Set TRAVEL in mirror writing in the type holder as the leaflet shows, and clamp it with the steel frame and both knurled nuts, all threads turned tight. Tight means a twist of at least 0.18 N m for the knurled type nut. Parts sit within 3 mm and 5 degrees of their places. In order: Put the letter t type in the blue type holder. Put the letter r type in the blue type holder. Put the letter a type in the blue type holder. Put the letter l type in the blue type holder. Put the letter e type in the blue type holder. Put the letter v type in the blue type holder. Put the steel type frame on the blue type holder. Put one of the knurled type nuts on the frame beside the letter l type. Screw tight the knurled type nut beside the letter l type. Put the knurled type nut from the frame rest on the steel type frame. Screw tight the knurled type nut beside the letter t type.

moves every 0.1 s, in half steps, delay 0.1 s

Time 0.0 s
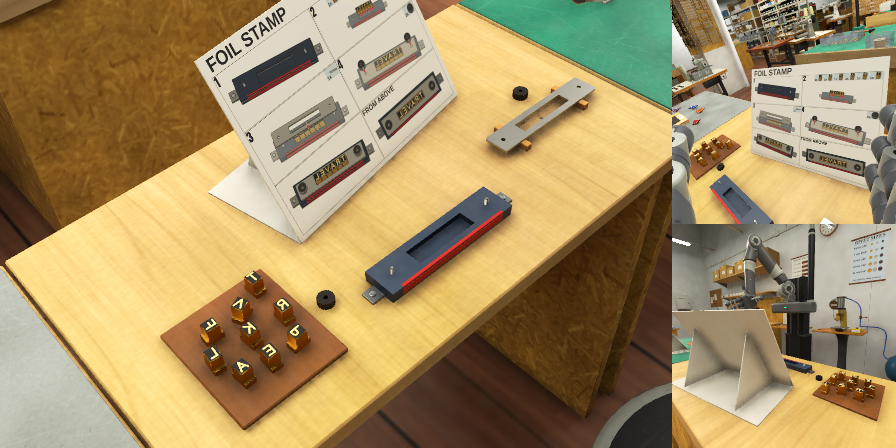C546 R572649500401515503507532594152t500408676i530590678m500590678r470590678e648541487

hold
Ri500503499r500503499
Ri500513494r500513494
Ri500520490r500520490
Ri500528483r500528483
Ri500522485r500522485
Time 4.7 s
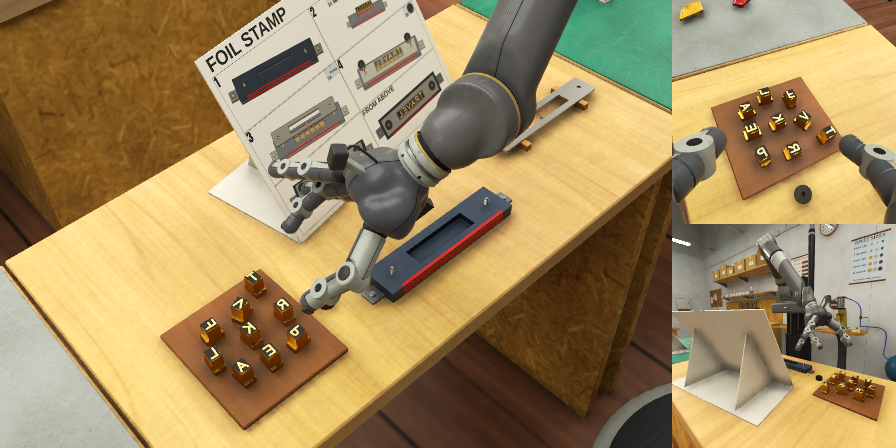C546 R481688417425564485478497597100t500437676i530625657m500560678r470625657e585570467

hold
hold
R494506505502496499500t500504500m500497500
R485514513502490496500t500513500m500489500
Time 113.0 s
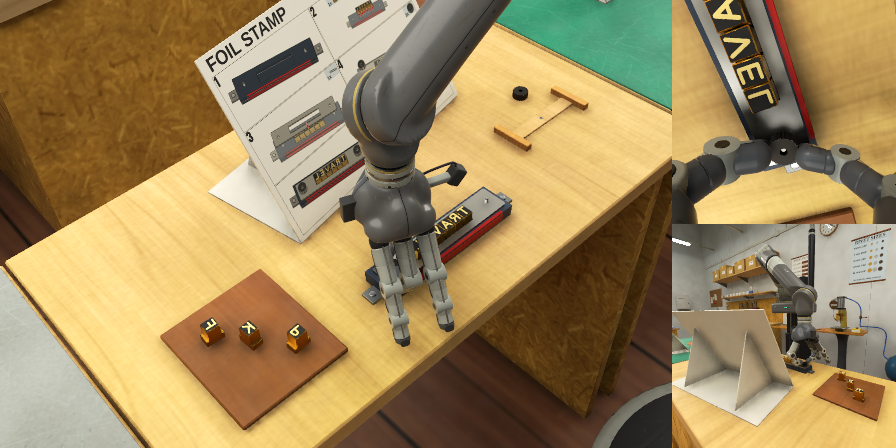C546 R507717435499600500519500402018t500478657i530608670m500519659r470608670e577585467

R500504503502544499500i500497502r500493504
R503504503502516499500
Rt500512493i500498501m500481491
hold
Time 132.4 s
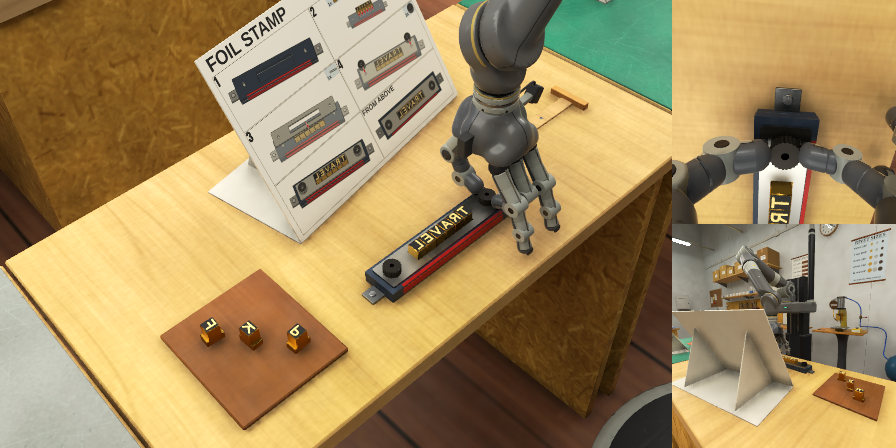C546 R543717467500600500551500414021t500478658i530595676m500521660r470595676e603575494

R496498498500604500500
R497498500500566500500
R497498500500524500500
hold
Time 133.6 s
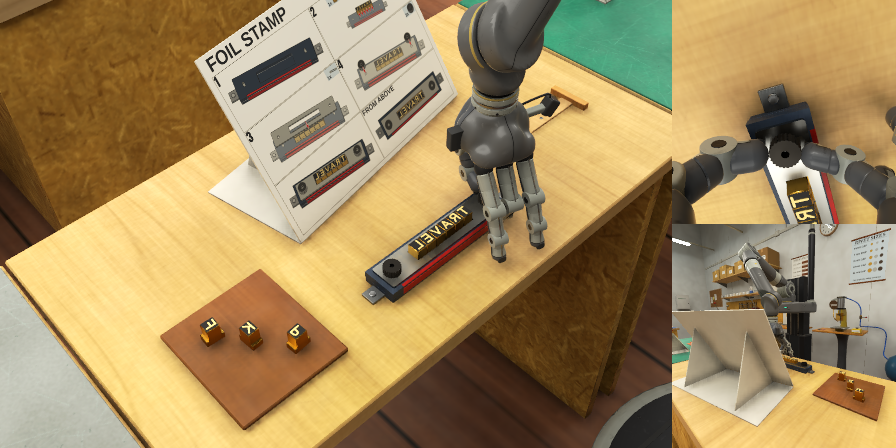C546 R542717466500600500554500416027t500475658i530595676m500525661r470595676e604578497

R500500497500482500500t500499500i500504498r500504498
Ri500516492r500514493
Ri500520488r500520489
R501500502i500520486r500519488
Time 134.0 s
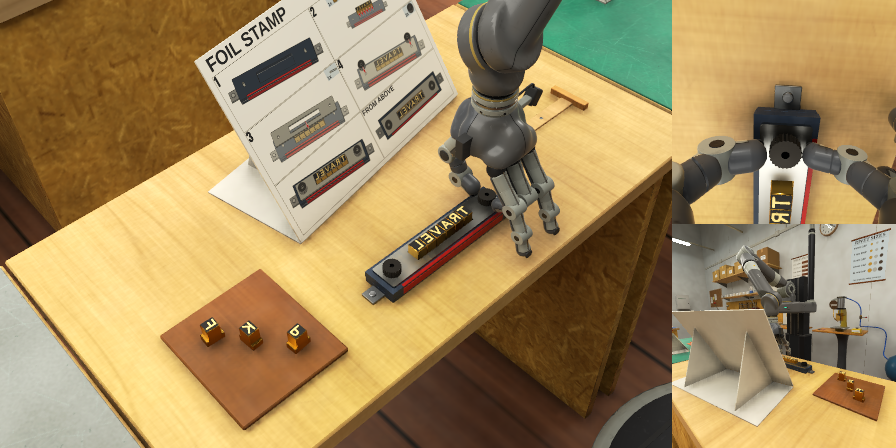C546 R542718466500600500567500425028t500474658i530605672m500525661r470604672e605578498

Ri500512491r500515489
R501500502i500510492r500510492
Ri500508493r500507494
R501500502i500508493m500499499
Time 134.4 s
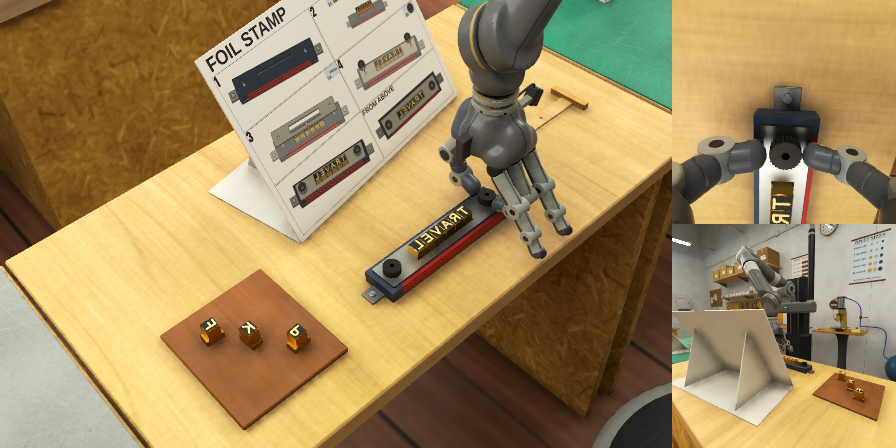C546 R542718466500600500566500425028t500474658i530618663m500525661r470622659e605578498

Ri500505496
Ri500505496
Ri500503497
R503498510
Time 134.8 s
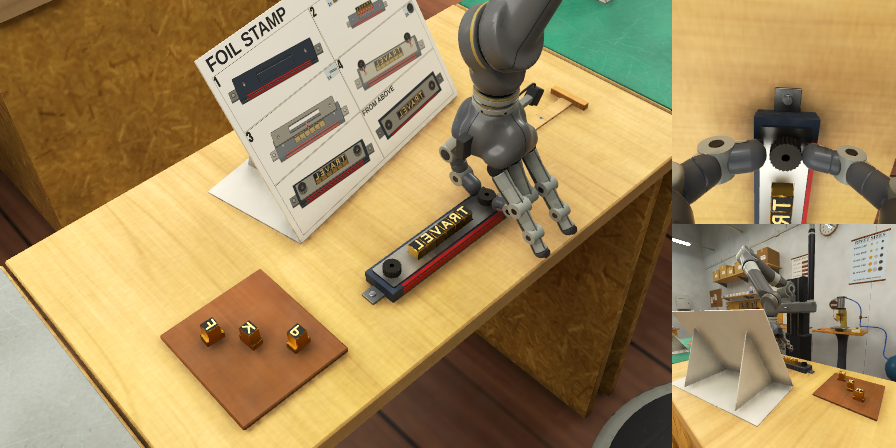C546 R543718467500600500566500425027t500474658i530623659m500524660r470624657e605578498

R508500525i500502498
R497500521i500504496
R470500496m500499500e487514498
R464500473e473516487
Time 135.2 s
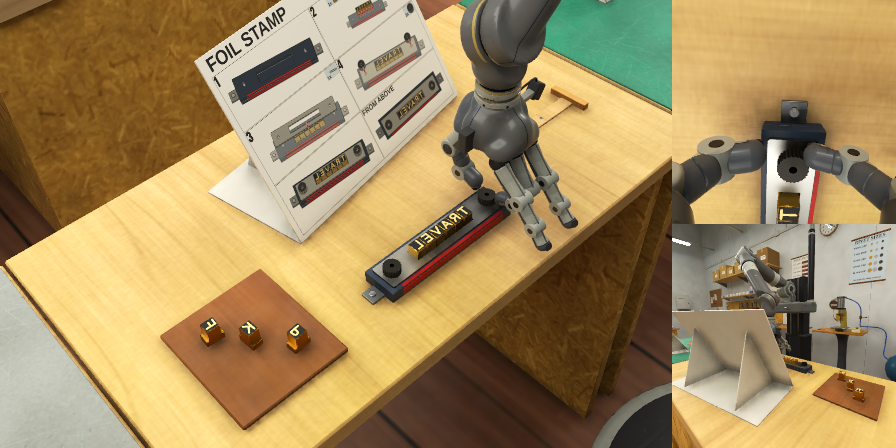C546 R543718470500600500566500425032t500474658i530622660m500529661r470624657e606579499

R475500461m500493498e474504482
R500500469i500503497m500492498e487492485
R527498479m500496499e502486493
R537498497m500499500e517484504
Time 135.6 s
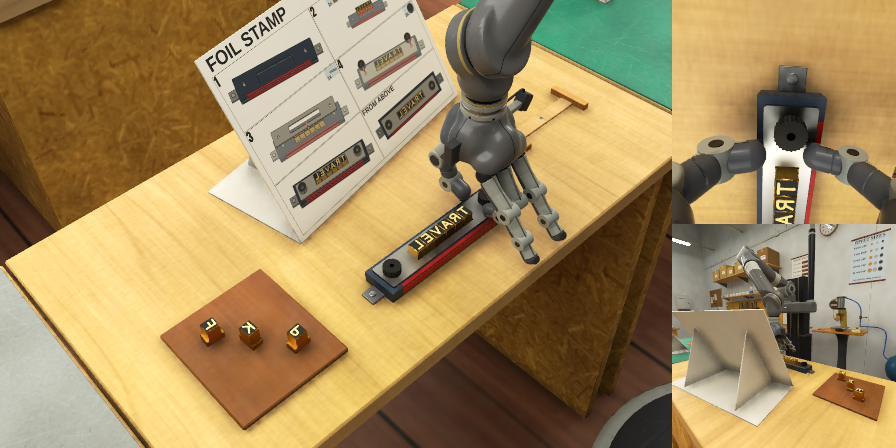C546 R540718463500600500566500425027t500473658i530621660m500524660r470624657e603578496

R537500516m500501500e525488513
R533502530e526494518
R520502533t500505498i500503497e520504517
R495502528t500505498e512510514
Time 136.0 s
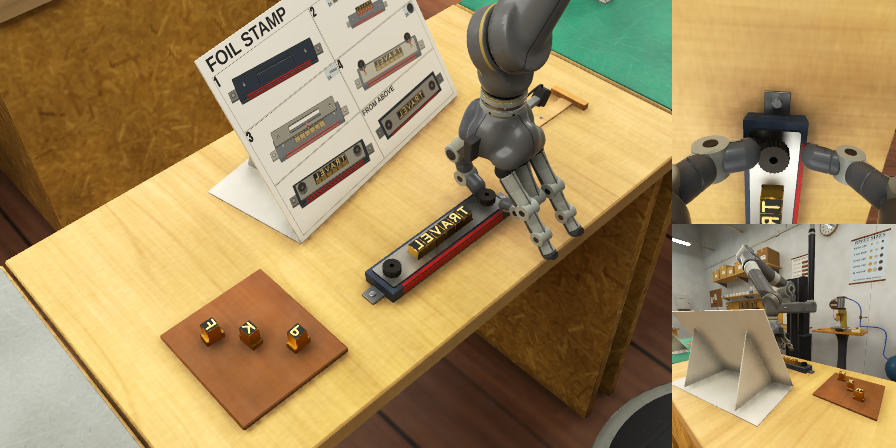C546 R546717467500600500566500425030t500471659i530621660m500524660r470624657e608577499

R472500519t500502499
R464500504i500503497
R464500483t500499500
R467500470i500503497m500495499
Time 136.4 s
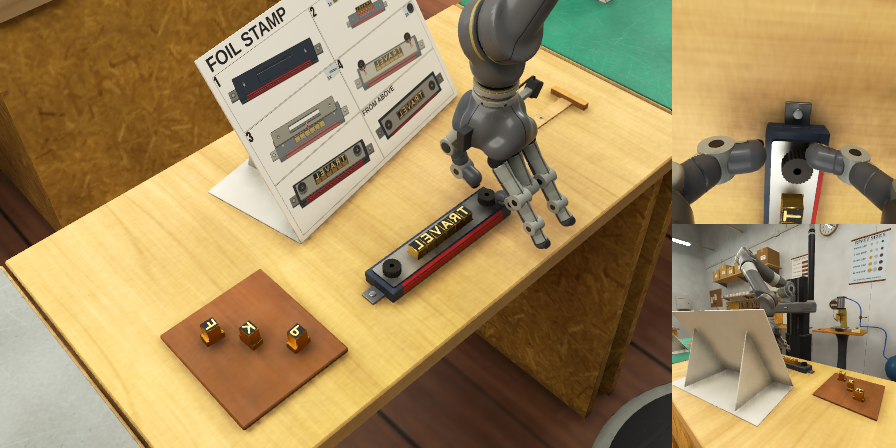C546 R542718470500600499567499425034t500474657i530619662m500531661r470624657e605580499

R480500464i500503497m500491498
R505500469i500503497m500491498
R528498481t500500501i500507494m500496499
R536498499m500501500
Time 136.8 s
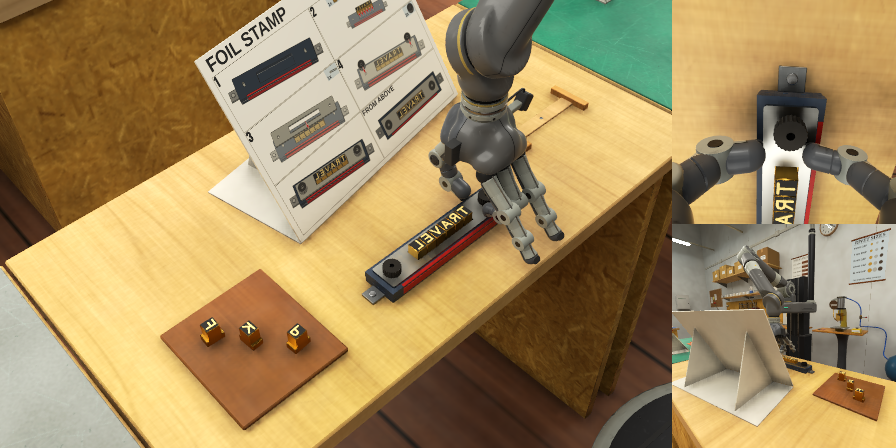C546 R540718463500600500566500425027t500473657i530617663m500523660r470624657e603578496

R534500515i500508493e524492516
R532504528t500503499i500503497
R521504534t500505498
R496500530t500505498
